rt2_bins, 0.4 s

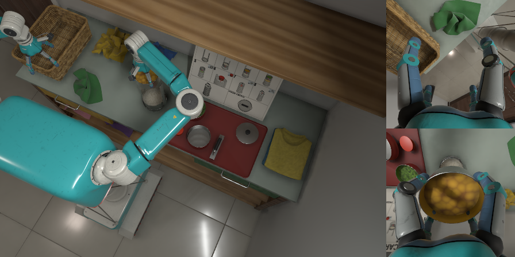R 458 -143 262, 1 -1 -100, 71 70 0, 103, tips 0 -57 124, 59 0 123, 0 59 124, -57 0 124. L 339 298 275, -1 0 -100, 0 -100 0, 126, tips 0 73 123, 73 0 123, 0 -73 123, -73 0 123. Base. Camera -44 -583 1330, 31 14 -94, 40 -92 0

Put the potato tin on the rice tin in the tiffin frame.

0 128 128 113 128 128 128 77 128 128 128 128 128 128 128 128 128 128 128 128 128 128 128 128 128 128 0 128 128 128 128 128 128 128 128 128 128 128 128 128 128 128
